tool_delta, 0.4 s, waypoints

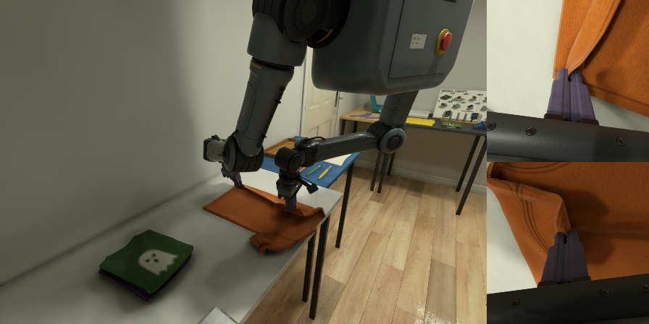R 163 497 730, 13 97 19, -56 23 -79, 3. L -38 520 971, 22 93 31, -54 38 -75, 4. Base. Camera 1393, -1 40 92, 100 3 0

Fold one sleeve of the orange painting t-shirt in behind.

R499509522503500500497 L500504505506501500502 B500500500
